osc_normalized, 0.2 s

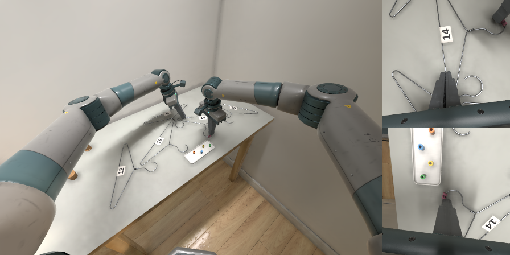R 684 -32 21, 6 -7 -100, 75 66 0, 0. L 797 129 16, 9 -36 -93, -97 -24 0, 1. Base. Camera 138 10 589, 70 8 -71, 11 -99 0

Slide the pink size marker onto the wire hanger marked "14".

[-0.023, 0.014, 0.001, 0.000, 0.000, -0.377, 1.00, 0.000, 0.000, 0.000, 0.000, 0.000, 0.000, 1.00, 0.000, 0.000, 0.000]
